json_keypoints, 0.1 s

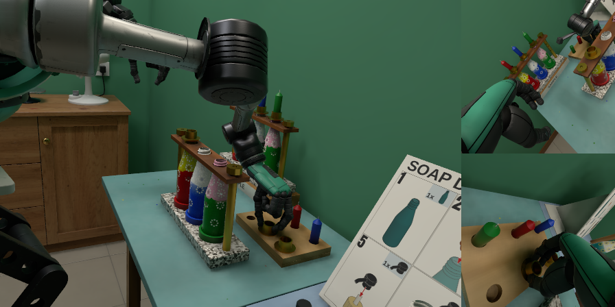R 531 -262 45, -18 -7 -98, 34 -94 1, 21, tips 16 30 124, 24 66 125, 6 66 125, -10 40 64, -21 39 57. L 477 170 306, 1 0 -100, -77 64 -1, 39, tips 15 -20 125, 24 -74 125, 6 -74 125, -10 -41 66, -22 -39 59. Base. Camera -54 -694 435, 68 67 -31, 72 -69 9
{"right": {"points": [553.3, -253.2, 162.8, 524.3, -242.8, 45.0, 538.3, -281.4, 45.3], "thumb": [15.6, 30.0, 124.0], "index": [23.5, 66.5, 125.1], "middle": [5.9, 65.7, 125.2], "ring": [-9.9, 40.3, 63.7], "little": [-21.1, 39.0, 57.5]}, "left": {"points": [475.3, 169.4, 426.0, 454.3, 188.7, 305.7, 499.8, 150.9, 306.3], "thumb": [14.9, -19.7, 124.6], "index": [24.0, -74.0, 125.4], "middle": [5.9, -73.8, 125.4], "ring": [-9.8, -40.6, 66.0], "little": [-21.5, -39.5, 59.4]}, "base": [0.0, 0.0, 0.000]}

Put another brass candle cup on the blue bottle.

{"right": {"points": [553.5, -253.0, 177.4, 526.9, -249.9, 59.7, 536.1, -274.3, 59.9], "thumb": [16.3, 42.5, 120.5], "index": [22.5, 59.5, 123.1], "middle": [5.9, 57.7, 122.2], "ring": [-9.9, 40.3, 60.7], "little": [-20.1, 40.0, 54.5]}, "left": {"points": [475.2, 169.4, 426.1, 454.3, 188.6, 305.8, 499.7, 150.9, 306.4], "thumb": [14.5, -19.2, 124.6], "index": [24.0, -74.1, 125.6], "middle": [5.6, -73.7, 125.4], "ring": [-9.8, -40.6, 66.2], "little": [-21.3, -39.4, 59.1]}}
